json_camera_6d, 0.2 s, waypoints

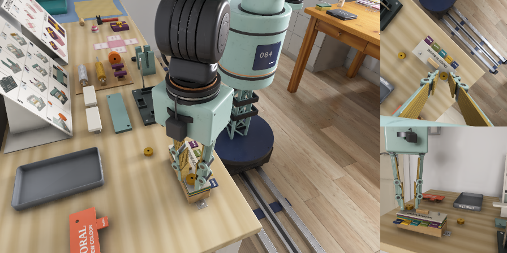R 4 112 570, 0 74 68, 84 37 -40, 33. Camera 552, 1 -74 -68
{"arm": {"position": [0.004, 0.112, 0.570], "rotation": [0.544, -0.567, 0.618, 0.839, 0.372, -0.398], "gripper": 0.033}}

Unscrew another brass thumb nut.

{"arm": {"position": [0.004, 0.111, 0.569], "rotation": [0.578, -0.551, 0.602, 0.816, 0.394, -0.422], "gripper": 0.033}}
